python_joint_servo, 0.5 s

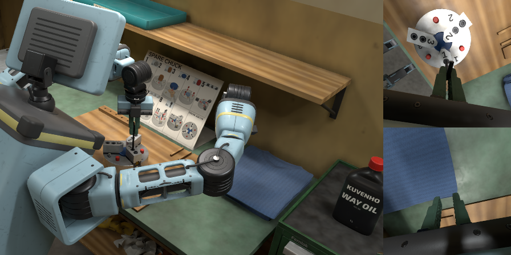R joints 131 42 -83 73 -87 106 -58, 600 -321 162, 0 -1 -100, -100 -1 0, 22. L joints 151 4 -98 91 119 -86 133, 429 -50 183, 2 2 -100, 77 -64 0, 6. Torso joints 355. Base. Camera -377 -901 893, 69 52 -50, 65 -75 11
right.servo_j([2.286, 0.734, -1.447, 1.282, -1.514, 1.847, -1.013])
right.gripper.move(0.022)
left.servo_j([2.642, 0.077, -1.705, 1.588, 2.084, -1.505, 2.329])
left.gripper.move(0.006)
torso.move(0.355)
base.move(0.000, 0.000, 0.000)

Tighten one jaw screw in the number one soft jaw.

left.servo_j([2.631, 0.077, -1.694, 1.592, 2.071, -1.510, 2.270])
left.gripper.move(0.000)
